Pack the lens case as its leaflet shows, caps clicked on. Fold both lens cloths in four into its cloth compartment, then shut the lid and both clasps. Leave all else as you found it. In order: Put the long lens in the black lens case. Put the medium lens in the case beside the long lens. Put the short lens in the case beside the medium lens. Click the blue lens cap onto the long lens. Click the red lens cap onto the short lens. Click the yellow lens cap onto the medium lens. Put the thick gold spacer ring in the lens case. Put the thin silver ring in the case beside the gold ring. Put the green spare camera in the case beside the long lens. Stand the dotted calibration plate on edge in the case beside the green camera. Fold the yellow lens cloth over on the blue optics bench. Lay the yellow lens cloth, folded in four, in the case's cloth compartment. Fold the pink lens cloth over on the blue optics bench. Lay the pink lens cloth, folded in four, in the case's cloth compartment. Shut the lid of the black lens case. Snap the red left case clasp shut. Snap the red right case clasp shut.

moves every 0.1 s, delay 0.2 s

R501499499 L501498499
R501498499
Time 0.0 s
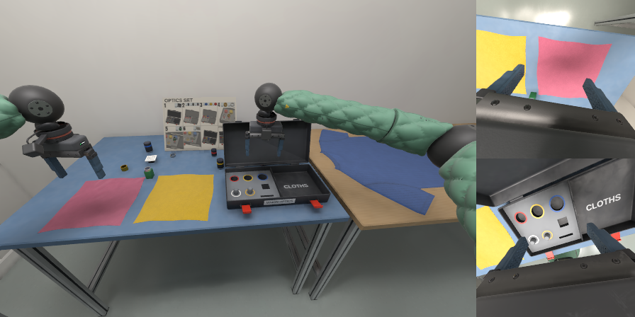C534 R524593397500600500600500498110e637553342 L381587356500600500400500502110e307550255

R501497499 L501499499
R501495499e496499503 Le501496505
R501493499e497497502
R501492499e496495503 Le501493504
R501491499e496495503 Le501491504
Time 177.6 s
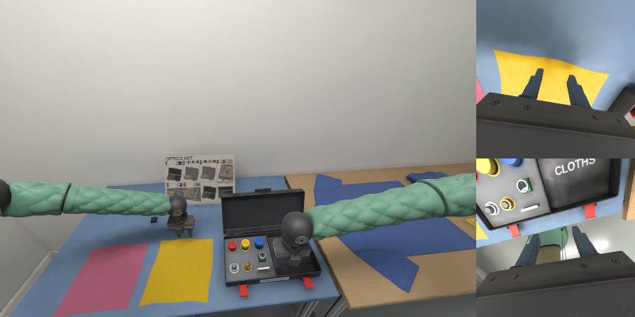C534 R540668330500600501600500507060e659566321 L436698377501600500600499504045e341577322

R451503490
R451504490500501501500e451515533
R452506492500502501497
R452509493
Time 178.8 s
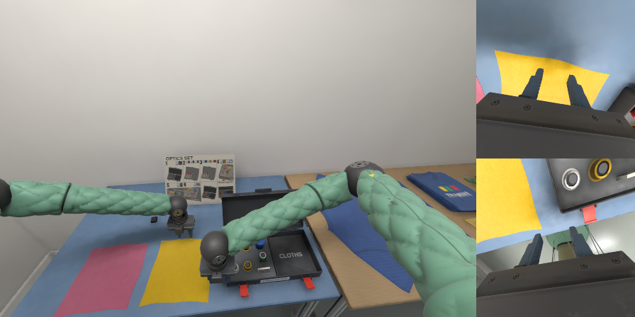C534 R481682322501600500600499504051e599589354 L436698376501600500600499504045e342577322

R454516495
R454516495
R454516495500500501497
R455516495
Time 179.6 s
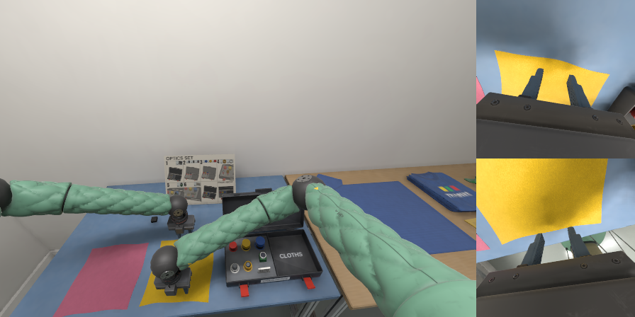C534 R444696319500600500600500504045e560604355 L437697376501600500600499504045e343577322

hold
hold
hold
hold
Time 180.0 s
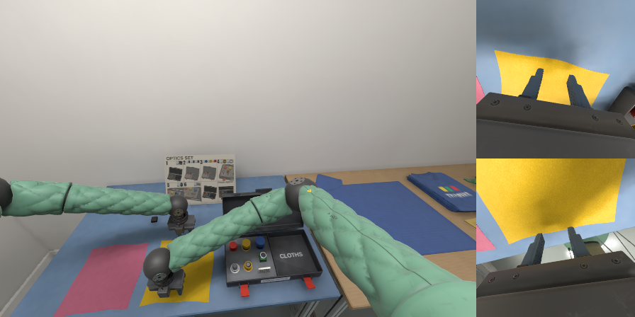C534 R440697319500600500600500505045e555606354 L437697376501600500600499504045e343577322

hold
R502500499
R503500499
R503499499
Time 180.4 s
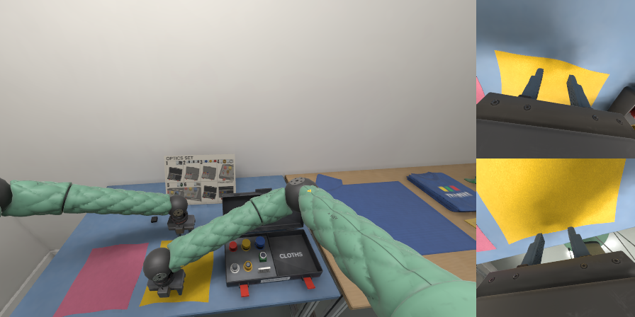C534 R440697319500600500600500505045e555606354 L437697376501600500600499504045e343577322

hold
hold
hold
R501502499 L501501499
R501505499 L501504499
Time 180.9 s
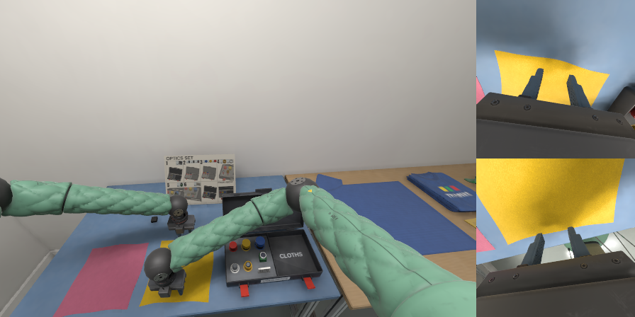C534 R440697319500600500600500505045e555606354 L437697376501600500600499504045e343577322

R501509499 L501508499500500501500
R501511499 L501511499
R502513499 L502512499
R502513499 L502512499
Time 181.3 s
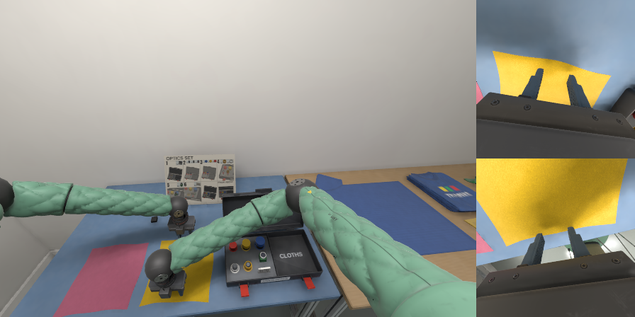C534 R440700319500600500600500505045e555607354 L437700376500600500600500504045e344578323

R502513499 L502512499
R501512499 L501512499
R501510499 L501509499
R501506499 L500505499
